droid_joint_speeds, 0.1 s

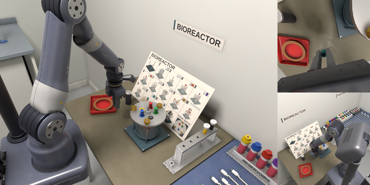R joints -30 31 109 0 40 20, 368 178 115, -1 0 -100, 17 -99 0, 16. Torso joints 577. Base. Camera 132 -557 772, 35 72 -60, 91 -42 2

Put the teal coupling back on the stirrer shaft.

[0.39, -0.35, -0.22, -0.01, 0.57, -0.39, 1.00, 0.000, 0.000, 0.000, 0.00]
